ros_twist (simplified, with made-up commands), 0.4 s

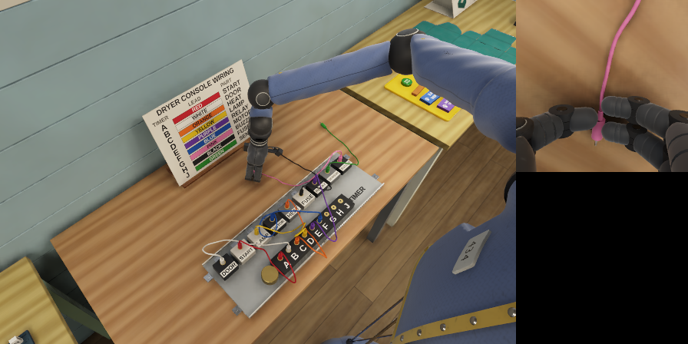R 709 -409 5, 7 4 -100, -30 95 2, 3, tips 0 -16 159, 15 8 160, -15 11 161. Base. Camera 307 243 1031, 31 -52 -80, -87 -49 -2

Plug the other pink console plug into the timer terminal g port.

twist: {linear: {x: -0.004, y: -0.003, z: 0.083}, angular: {x: 0.01, y: -0.02, z: -0.04}}
gripper: {position: 0.000}
thumb: {thumb_x: 0.000, thumb_y: 0.000, thumb_z: 0.000}
index: {index_x: 0.000, index_y: -0.003, index_z: 0.000}
middle: {middle_x: 0.000, middle_y: -0.002, middle_z: -0.002}
cmd_vel: {linear: {x: 0.000, y: 0.000}, angular: {z: 0.000}}
